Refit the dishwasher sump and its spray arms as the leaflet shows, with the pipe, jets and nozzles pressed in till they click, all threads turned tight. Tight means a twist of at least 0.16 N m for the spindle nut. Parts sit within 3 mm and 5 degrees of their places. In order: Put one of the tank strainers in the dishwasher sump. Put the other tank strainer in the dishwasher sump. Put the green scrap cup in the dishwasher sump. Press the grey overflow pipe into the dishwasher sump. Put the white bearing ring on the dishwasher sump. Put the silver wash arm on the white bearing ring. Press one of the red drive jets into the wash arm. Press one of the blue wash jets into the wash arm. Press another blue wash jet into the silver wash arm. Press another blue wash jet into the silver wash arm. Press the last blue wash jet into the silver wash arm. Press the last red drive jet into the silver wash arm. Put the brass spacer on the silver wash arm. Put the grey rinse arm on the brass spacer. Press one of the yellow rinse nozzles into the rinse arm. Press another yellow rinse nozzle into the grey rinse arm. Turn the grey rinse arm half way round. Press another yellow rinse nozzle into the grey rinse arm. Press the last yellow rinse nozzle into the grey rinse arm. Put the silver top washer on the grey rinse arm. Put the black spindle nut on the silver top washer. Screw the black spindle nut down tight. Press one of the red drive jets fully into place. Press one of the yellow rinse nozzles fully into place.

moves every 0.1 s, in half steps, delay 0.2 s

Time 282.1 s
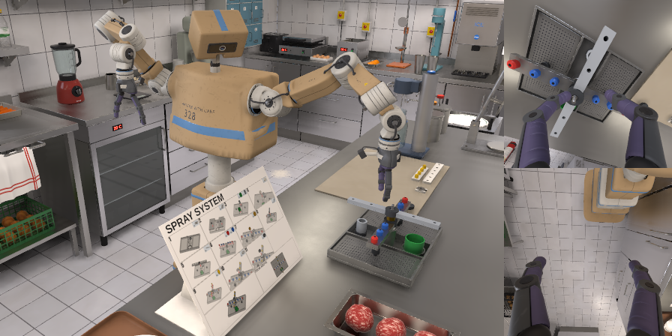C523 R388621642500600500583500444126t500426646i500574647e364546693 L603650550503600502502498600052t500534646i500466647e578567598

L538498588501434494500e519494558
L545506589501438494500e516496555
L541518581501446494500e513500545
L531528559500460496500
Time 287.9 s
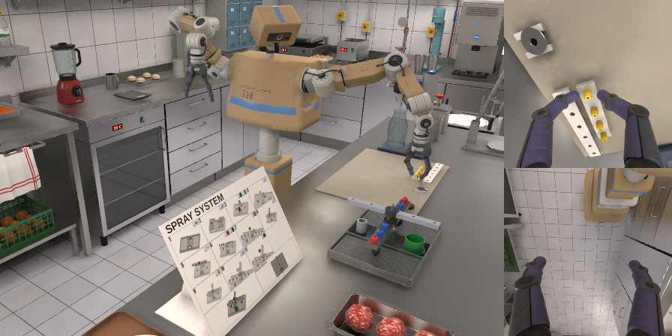C523 R444622724500600500583500444126t500426646i500574647e420546775 L673685661507600506435500576027t500522646i500479647e647582696

hold
hold
hold
L500496504
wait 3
L502498505t500496500i500505500
L502500505
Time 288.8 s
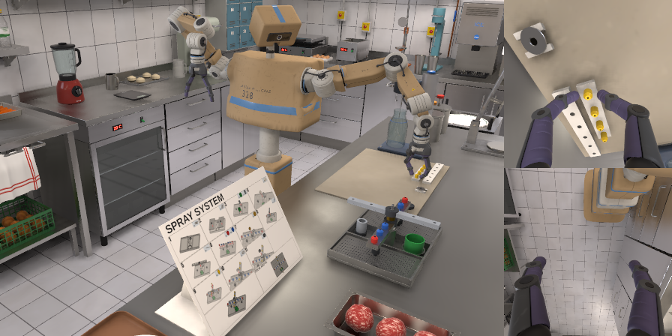C523 R444622724500600500583500444126t500426646i500574647e420546775 L673685661507600506435500576027t500522646i500479647e647582696

L502500505t500496500i500505500
L500498504t500496500i500505500
Lt500496500i500505500
Lt500496500i500505500
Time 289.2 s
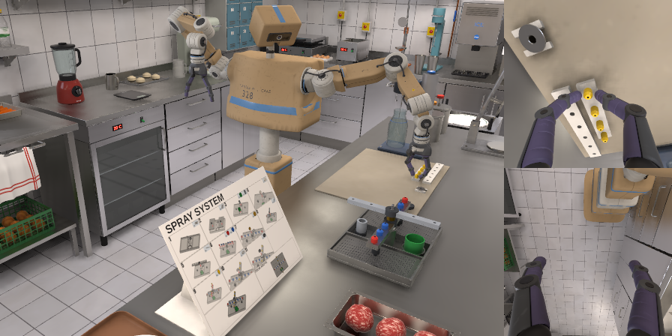C523 R444622724500600500583500444126t500426646i500574647e420546775 L674685661507600506435500576018t500518646i500483647e647582696

Lt500496501i500506500
Lt500497499i500507498
Lt500489495i500518491
Lt500482490i500528484
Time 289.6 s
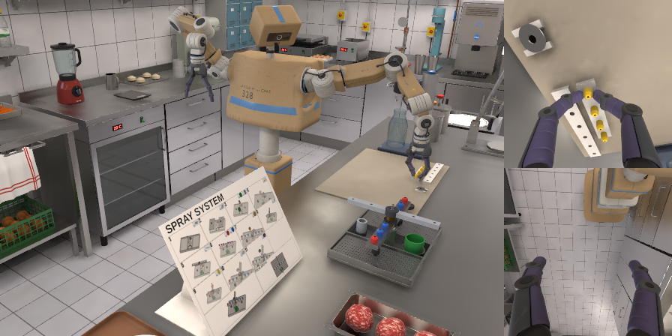C523 R444622724500600500583500444126t500426646i500574647e420546775 L674685661507600506435500576012t500515647i500487648e647582696

L498494504t500480489i500530482
L498488504t500479490i500530483
L498482504t500480490
L497476501
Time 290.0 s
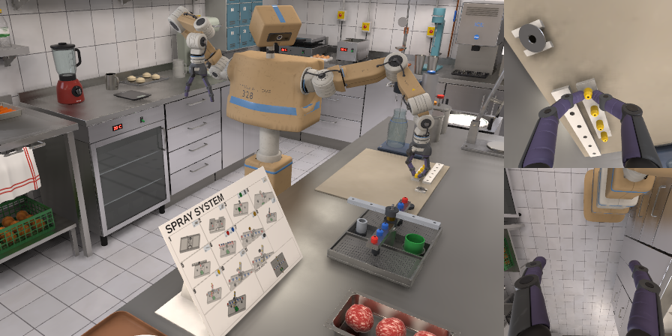C523 R444621723500600500583500444126t500426646i500574647e420546775 L674685661507600506435500576008t500513645i500488646e647582697

L496466498500504500500
L493454491502510501500
L477448468502528505500
L459444443502548510500
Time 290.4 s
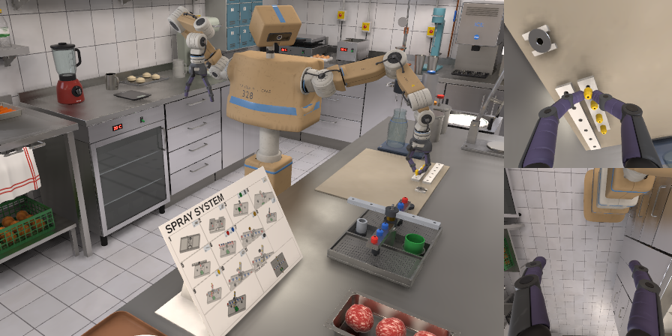C523 R444622724500600500583500444126t500426646i500574647e420546775 L673679661508600506437500578008t500513645i500488646e647579698

L448446428503562512500
L443446419503568514500
L442448417502570516500
L441450418500570515500
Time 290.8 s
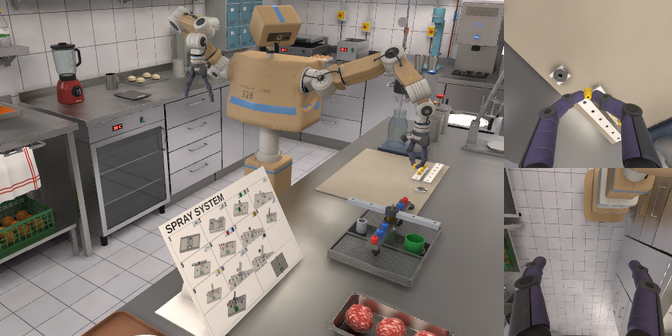C523 R444622723500600500583500444126t500426646i500574647e420546775 L664668648503600506469495595008t500513645i500488646e643574691

L439448418498572514500
L440450420497568516500
L445452424496564516500
L451458431495558513500
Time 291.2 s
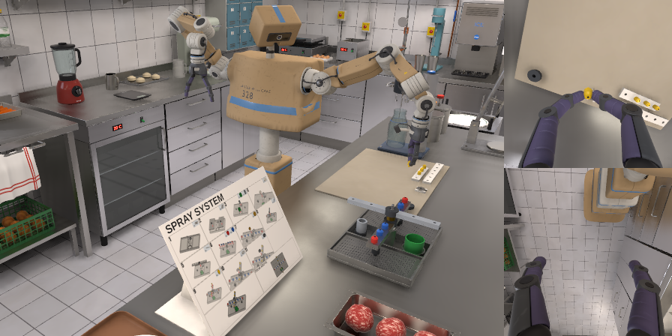C523 R444622723500600500583500444126t500426646i500574647e420546775 L652658630496600507520494598008t500513645i500488646e634571677

L462468451496544509500
L476478470497528507500
L490486487496514505500
L498494499497504501500
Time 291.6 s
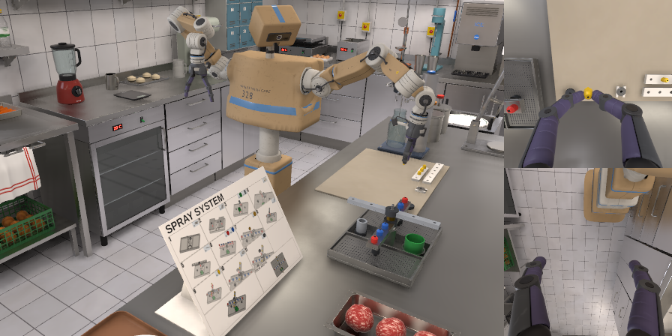C523 R444622723500600500583500444126t500426646i500574647e420546775 L642650617491599508555498584008t500513645i500488646e622568664

hold
hold
hold
B503500500
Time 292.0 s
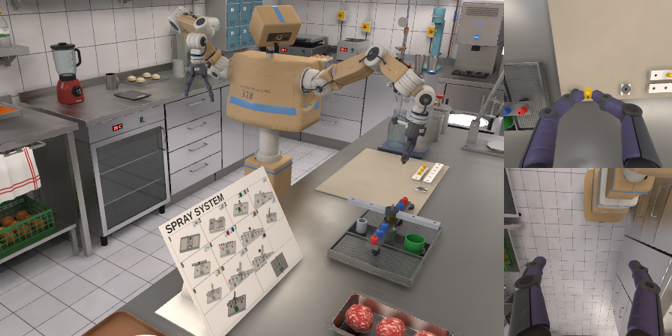C523 R444621724500600500583500444126t500426646i500574647e420546775 L641650615490599507558500581008t500513645i500488646e621568662

B508500500
B514500500
B521500500
B526500500
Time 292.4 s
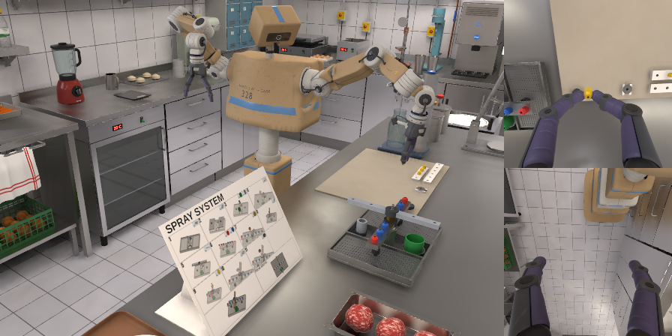C523 R443621722500600500583500444126t500426646i500574647e419546774 L640650614490599507558500582008t500513645i500488646e620568661

B531500500
B537499500
B540499500
B544500500
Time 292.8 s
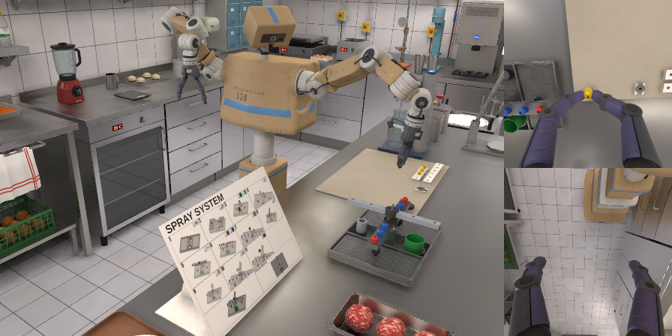C523 R436622712500600500583500444126t500426646i500574647e413546765 L634650604490599507558500582008t500513645i500488646e614568652

B546500500
B548499500
B550499501
B550500501
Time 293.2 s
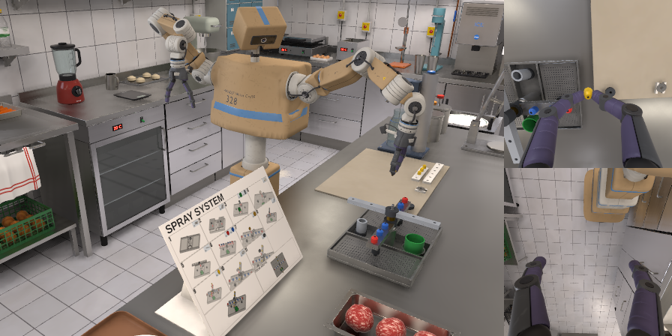C523 R425622697500600500583500444126t500426646i500574647e403546750 L623650589490599507558500582008t500513645i500488646e603568638

B549500500
B547500500
B546499500
B541499500
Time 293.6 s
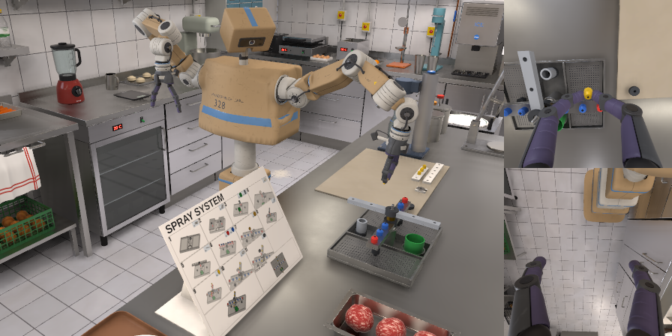C523 R413621680500600500583500444126t500426646i500574647e391546734 L611650572490599507558500582008t500513645i500488646e592568621

B538500500
B535500500
B529500500
B524500500
